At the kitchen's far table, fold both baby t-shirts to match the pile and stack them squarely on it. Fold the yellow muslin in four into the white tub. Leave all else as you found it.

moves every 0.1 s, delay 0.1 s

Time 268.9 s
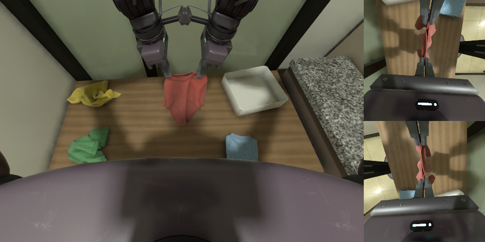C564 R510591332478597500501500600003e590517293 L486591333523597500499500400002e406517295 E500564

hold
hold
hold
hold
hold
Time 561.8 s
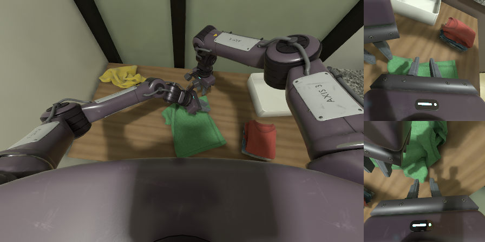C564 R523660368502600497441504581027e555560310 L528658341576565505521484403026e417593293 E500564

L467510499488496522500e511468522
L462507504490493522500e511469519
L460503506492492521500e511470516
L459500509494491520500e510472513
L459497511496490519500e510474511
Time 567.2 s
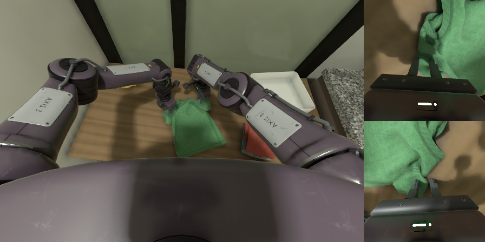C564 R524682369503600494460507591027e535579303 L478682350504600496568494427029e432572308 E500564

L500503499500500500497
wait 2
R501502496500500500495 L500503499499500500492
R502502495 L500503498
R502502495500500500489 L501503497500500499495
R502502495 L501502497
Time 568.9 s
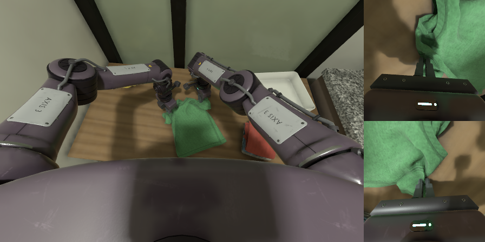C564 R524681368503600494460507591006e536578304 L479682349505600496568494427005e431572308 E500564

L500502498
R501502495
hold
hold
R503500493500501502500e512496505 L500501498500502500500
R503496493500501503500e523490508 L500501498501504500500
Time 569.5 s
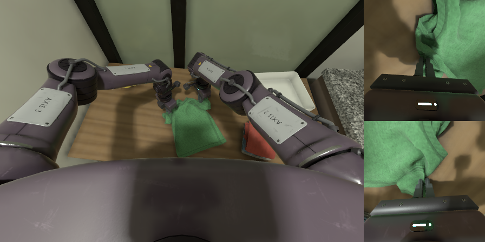C564 R524682368503600494460506591006e536578304 L479682349505600496568494427005e432572308 E500564

R503492495501501504500e530489509 L500500498502505500500
R502488496502501504495 L500499497502505500500
R502486497502501504500 L499498497502505500500
R501486497502501504500 L499497498502505500495
R501487496502501504500 L499496498502505499500
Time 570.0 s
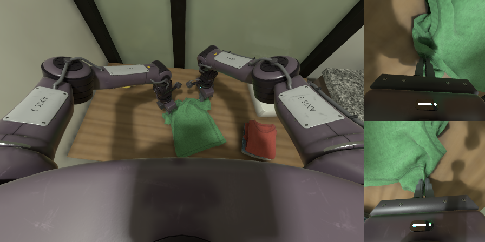C564 R525677366496600497462501592004e553571308 L478681348505600498561496421004e429571307 E500564

R501487497502501505500 L499494498502505499500
R502486498502501505500 L499493499503506500500
R503485497502502504500 L499492499503506500500
R503485497501502503500 L499492498502506500500
R503485496500502503500 L499491498502507499500
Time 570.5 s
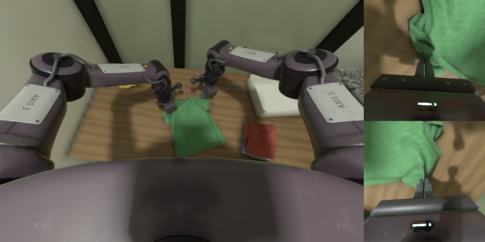C564 R526669366488599501464495593003e568566308 L478678348505600502552499415002e425568308 E500564

R504484496500502503500 L498490499503507499500
R505483496500502502500 L498489499503507500500
R505482496500503502500 L499488499503507500500
R505482496501503503500 L499487499503507499500
R505482496501502503500 L499487498503506499500
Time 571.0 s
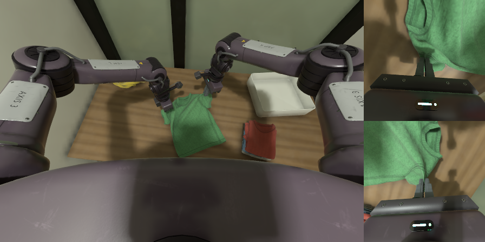C564 R528660364483599502469493595003e577562306 L478672348507600507540503408002e421564307 E500564

R506482495500503503500 L498485499503506498500
R505481495500503503500e512490496 L497482499502505498500
R505480496500503503500 L496479499502504498500
R505480496501503502500 L496476500503504497500e487485497
R505480496501503502500 L495475500503504497500e488484497
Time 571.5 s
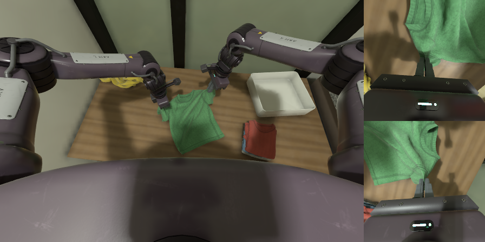C564 R531650363478597504475490596003e586557303 L476663348511599511531507405002e414558306 E500564

R505481496501503502500 L495473499502504498500
R505481496501503502500 L496472499502504497500
R505480496501504501500 L496473500502504497500
R505479496501504501500 L497474500502505498500
R504480496501504502500 L499474501502505498500
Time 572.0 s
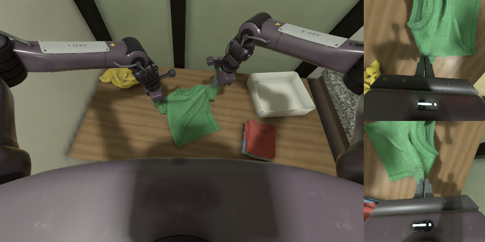C564 R534640361475597507481488597003e594553299 L474648349518597514524510403002e405550303 E500564

R505480496501504502500 L499475503502505499500
R505480496501504501500 L499475503502505499500
R505480496501503501500 L501475504502505499500e498487498
R504480496501503501500 L500476505502505499500e501486499
R504480496501504502500 L500476506502505498500
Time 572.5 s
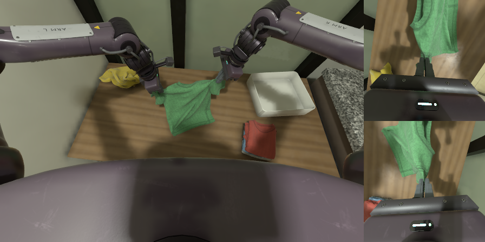C564 R537629360473596511488485598003e600550295 L474634351521596516515513402002e401543300 E500564

R504480496501504502500 L500476507502505498500
R505481497501504501500 L501476507501505499500
R505481497501504501500 L501477507501505499500
R505481497501504501500 L502478507502505499500
R505481496501504501500 L501478507502505499500
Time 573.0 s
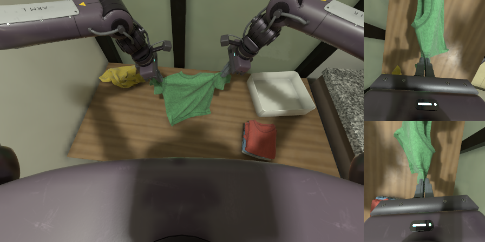C564 R540617358472595516497483598003e606546289 L475620356526595517505516401002e400537299 E500564

R504482496501504501500e503491496 L501479506502505499500
R504483497501504500500 L502479506502505499500
R505483498502504500500 L503480507501505499500
R504483497502504500500 L503481507501505499500
R505483497501505500500e503492496 L503481507502505499500
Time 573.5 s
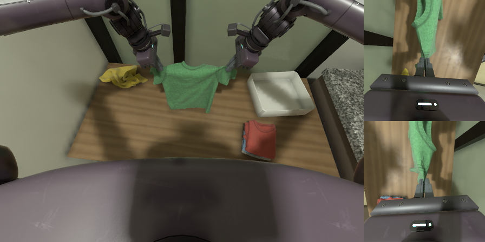C564 R542609357472594520504480598003e608543287 L476610360529594517497518402002e401533299 E500564

R504484497501504501500e502489496 L503482507502504499500
R504484497501504501500e502491496 L504483506501504499500
R504485497501504500500e501492497 L504483507501504500500
R504486497501504500500e501492497 L504484507501505500500
R504486497501503500500e501492497 L504485507501504499500
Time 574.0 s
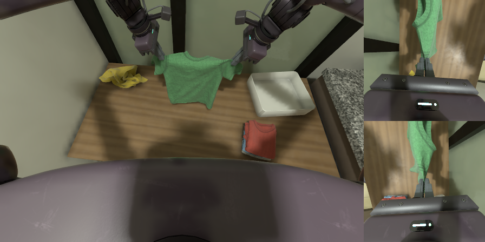C564 R545600356473593524513478597003e611538282 L479600365532593516487521403002e405528299 E500564

R503486497501503500500e501492497 L504486507501504499500
R503487498501504500500e500493498 L504487506501504500500
R503488498501503500500 L504487506502503500500
R502489498501503500500 L503488506502503499500
R502490497e500494498 L503489505501503499500
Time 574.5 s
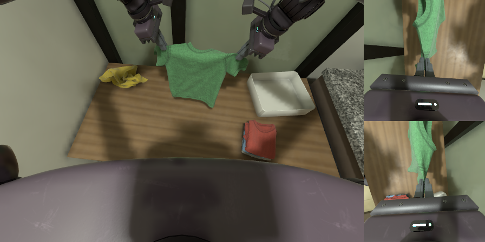C564 R547594356474593527518477596003e612535280 L481594369534593516482523404002e408526300 E500564

R501493498501501500500 L502493502
hold
R499499499500501500500
hold
hold
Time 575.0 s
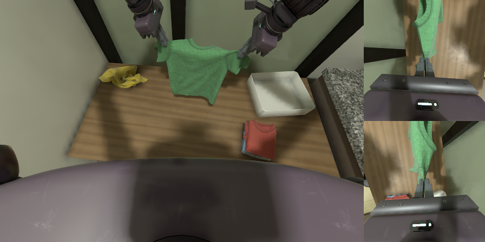C564 R547591356474592529520476595003e612533279 L482591370535592516480524405002e410525301 E500564

hold
hold
R500499498
hold
hold
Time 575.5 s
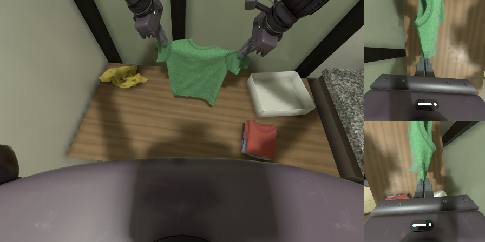C564 R547591356474592529520476595003e612533279 L482591370535592515480523405002e410525301 E500564

hold
hold
hold
R499499499 L497499499
hold
R499499499
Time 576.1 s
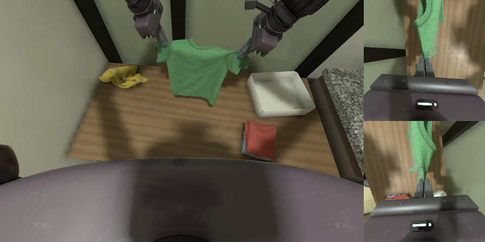C564 R547591356474592529520476595003e612533279 L482591370535592515480523405002e409525301 E500564

R499499499
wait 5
R498499499 L498500498
R496499499500499500500 L496500498 B500500497
R494499500 L493499497500499500500 B501501494
R493499500500498500500 L491499496500498500500 B501501492
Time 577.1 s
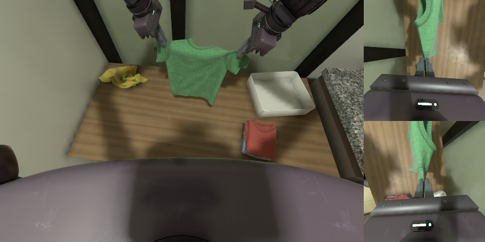C564 R546591356474592528519476595003e612533280 L481592370535592516480523405002e409525300 E500564

R491499501500498500500 L489499496500498500500 B502501490
R488499501500498500500 L487499495500498500500 B502501488
R487499501500497500500 L486499495500497500500e492498495 B502501486
R486499501500497500500 L483500494500497500500 B502501484
R484499501501497500500 L483499492500497500500 B503501482
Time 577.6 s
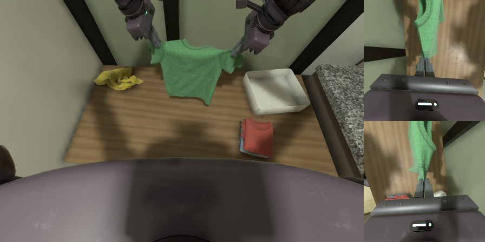C564 R540592357472592527515477596003e609532283 L474592368534592517485523404002e403525297 E500564

R483499501501496500500 L481499492500496500500 B503502480
R482499501500496500500 L480499492500496501500 B503502479
R480499501500496500500 L479499491500496500500 B503502479
R480499501500496500500 L479499491500496500500 B503502478
R480499500500495500500 L479499490500496500500 B503502477
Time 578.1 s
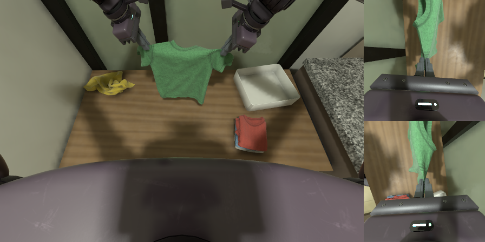C564 R530592359471592525507476597003e603531289 L464592364533592520493523403002e394526292 E500564

R480499500500495500500 L479499489500495500500 B503502477
R481499500500496500500e485495511 L480499489500495500500 B503502477
R480499499500496500500 L480499489500496501500 B503502477
R481499499501496500500 L480500489500496501500 B503502478
R482499499501496500500 L482500489500496500500 B503502479
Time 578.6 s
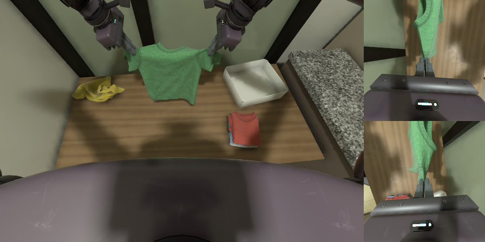C564 R520592359469592522499477597003e597530294 L454592360531592522500523403002e387528285 E500564

R483499499500496500500 L483499489500496500500 B503502480
R484499498500496500500 L484499489500496500500 B503501481
R486500498500497500500 L486499490500497500500e492501489 B503501483
R488500498500497500500 L488499491500497500500e495498491 B502501484
R489499498500497500500 L490499492500497501500e495501493 B502501486
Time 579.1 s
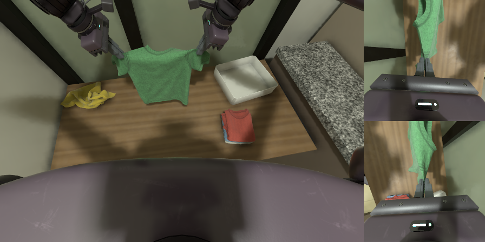C564 R511592359467592520492476597003e591529298 L444592355530592525507523403002e380530277 E500564

R491499497 L491499492500498501500 B501501488
R493499498500499500500 L493499493500499500500 B501501491
R495499498500499500500 L494499495500499500500 B501501493
R497499498 L496499496500499500500 B501501495
R499500499500499500500
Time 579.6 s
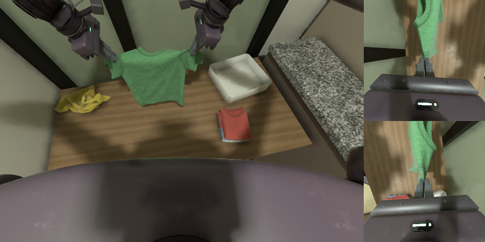C564 R505591359467592518488477597003e587529300 L439592352528592526511523403002e377531272 E500564

hold
hold
hold
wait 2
R503499500501501500500 L503499504501501500500
R505499500502503500500 L505499508502503500500
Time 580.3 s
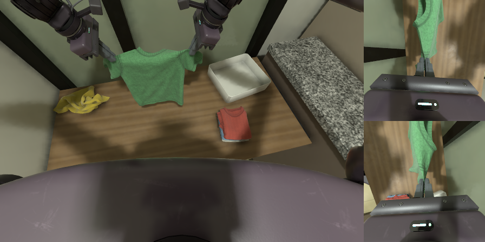C564 R505592359467593518487477596003e587529300 L439592351528592526512523403002e377531272 E500564

R506499501503504500500 L506499510503504500500
R506499501502504500500 L507498510503503500500
R506499501502503500500 L507498511503503500500
R507499501503503500500 L506498511503504500500
R507499501503504500500 L506499511503504500500
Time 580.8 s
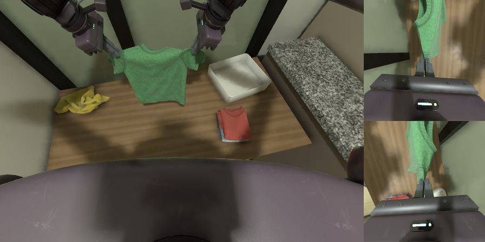C564 R507591360468592523493473596003e589529299 L441591357530591528506528404002e379531276 E500564

R507499501503504500500 L507499512503504500500
R507499502503504500500 L508498512503504500500
R507499502503504500500 L508498512503504500500
R507499503503505500500 L508499513503504500500
R508499503503505500500 L507499513504504500500
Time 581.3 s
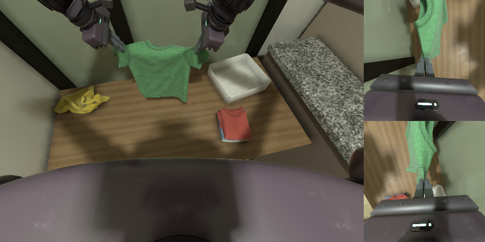C564 R511591362470590531500468595003e592530297 L445591365533589530499533405002e382530280 E500564

R508499503503504500500 L508498513504504500500
R508499503503504500500 L508498513504505500500
R508499503503505500500 L509499513503505501500
R509499504504505500500 L509499514503505500500
R509499504504505500500 L509499514504505500500e511498511
